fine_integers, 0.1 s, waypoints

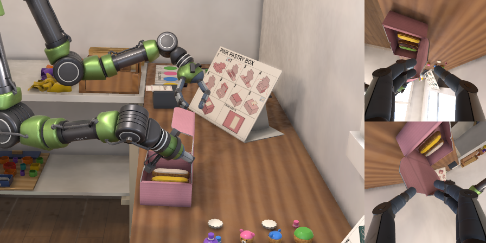R 575 -201 1067, 27 84 -47, -80 47 37, 35, tips 0 -27 146, 12 25 146, -12 25 147. L 629 146 1077, 8 -69 -72, 99 16 -5, 34, tips 0 26 146, 12 -25 146, -12 -25 147. Base. Camera 530 -1617 1690, 3 93 -36, 100 -3 3
57473,-20111,106658,-8958,20476,10024,3456,0,-2665,14591,1151,2484,14643,-1152,2517,14653,62910,14640,107706,15933,19206,-7017,3381,0,2596,14567,1151,-2501,14650,-1152,-2487,14697,0,0,0

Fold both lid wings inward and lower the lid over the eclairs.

59625,-21499,107400,-13559,20215,7181,3588,0,-2678,14589,1152,2527,14699,-1151,2502,14657,62899,14674,107709,15974,19224,-7067,3365,0,2589,14571,1151,-2483,14687,-1152,-2470,14714,2,-1,2
